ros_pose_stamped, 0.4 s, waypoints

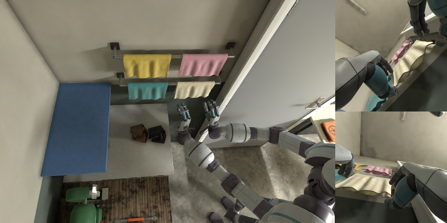R 736 -172 1089, 86 -25 45, -43 12 89, 50, tips 21 23 153, 30 93 155, 6 93 154. L 850 -22 1082, 85 -30 43, 40 -15 -90, 50, tips 21 -23 153, 30 -93 155, 6 -93 155. Base. Camera 499 587 2227, 29 -40 -87, -71 -70 8
right_pose: {position: {x: 0.7359, y: -0.1717, z: 1.0886}, orientation: {x: 0.422, y: 0.313, z: 0.511, w: 0.681}}
right_gripper: {position: 0.0496}
right_thumb: {thumb_x: 0.0213, thumb_y: 0.0229, thumb_z: 0.1534}
right_index: {index_x: 0.0296, index_y: 0.0929, index_z: 0.1548}
right_middle: {middle_x: 0.0056, middle_y: 0.0930, middle_z: 0.1545}
left_pose: {position: {x: 0.8498, y: -0.0219, z: 1.0819}, orientation: {x: -0.310, y: 0.435, z: -0.692, w: 0.485}}
left_gripper: {position: 0.0499}
left_thumb: {thumb_x: 0.0215, thumb_y: -0.0228, thumb_z: 0.1530}
left_index: {index_x: 0.0301, index_y: -0.0932, index_z: 0.1547}
left_middle: {middle_x: 0.0058, middle_y: -0.0930, middle_z: 0.1548}
base: {forward: 0.0000, left: 0.0000, turn_left: 0.000}

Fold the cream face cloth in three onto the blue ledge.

right_pose: {position: {x: 0.7585, y: -0.1824, z: 1.1070}, orientation: {x: 0.409, y: 0.306, z: 0.518, w: 0.686}}
right_gripper: {position: 0.0497}
right_thumb: {thumb_x: 0.0214, thumb_y: 0.0227, thumb_z: 0.1534}
right_middle: {middle_x: 0.0056, middle_y: 0.0927, middle_z: 0.1544}
left_pose: {position: {x: 0.8830, y: -0.0362, z: 1.0975}, orientation: {x: -0.300, y: 0.422, z: -0.700, w: 0.492}}
left_gripper: {position: 0.0496}
left_thumb: {thumb_x: 0.0217, thumb_y: -0.0234, thumb_z: 0.1536}
base: {forward: 0.0000, left: 0.0002, turn_left: 0.000}
